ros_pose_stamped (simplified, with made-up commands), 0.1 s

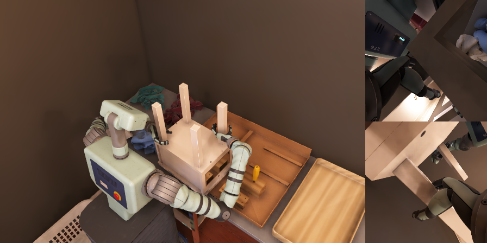R 540 -197 322, 85 53 0, -53 85 0, 59, tips 12 4 104, 18 76 105, 3 76 105. L 352 20 269, 45 -89 0, 89 45 0, 61, tips 13 -3 104, 18 -76 105, 3 -75 105. Base. Camera -327 -787 1373, 51 51 -69, 64 -76 -9
right_pose: {position: {x: 0.5395, y: -0.1970, z: 0.3216}, orientation: {x: -0.195, y: 0.680, z: 0.193, w: 0.680}}
right_gripper: {position: 0.0591}
right_thumb: {thumb_x: 0.0124, thumb_y: 0.0041, thumb_z: 0.1042}
right_index: {index_x: 0.0181, index_y: 0.0758, index_z: 0.1054}
right_middle: {middle_x: 0.0032, middle_y: 0.0758, middle_z: 0.1054}
left_pose: {position: {x: 0.3519, y: 0.0203, z: 0.2691}, orientation: {x: 0.368, y: 0.603, z: -0.371, w: 0.602}}
left_gripper: {position: 0.0606}
left_thumb: {thumb_x: 0.0128, thumb_y: -0.0026, thumb_z: 0.1045}
left_index: {index_x: 0.0177, index_y: -0.0762, index_z: 0.1054}
left_middle: {middle_x: 0.0034, middle_y: -0.0755, middle_z: 0.1054}
base: {forward: 0.0000, left: 0.0000, turn_left: 0.000}

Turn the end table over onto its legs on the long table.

right_gripper: {position: 0.0493}
right_thumb: {thumb_x: 0.0124, thumb_y: 0.0101, thumb_z: 0.1042}
right_index: {index_x: 0.0181, index_y: 0.0716, index_z: 0.1054}
right_middle: {middle_x: 0.0032, middle_y: 0.0708, middle_z: 0.1054}
left_pose: {position: {x: 0.3519, y: 0.0203, z: 0.2690}, orientation: {x: 0.368, y: 0.604, z: -0.371, w: 0.602}}
left_gripper: {position: 0.0517}
left_thumb: {thumb_x: 0.0128, thumb_y: -0.0076, thumb_z: 0.1045}
left_index: {index_x: 0.0178, index_y: -0.0720, index_z: 0.1054}
left_middle: {middle_x: 0.0033, middle_y: -0.0705, middle_z: 0.1054}
base: {forward: 0.0001, left: 0.0002, turn_left: 0.000}
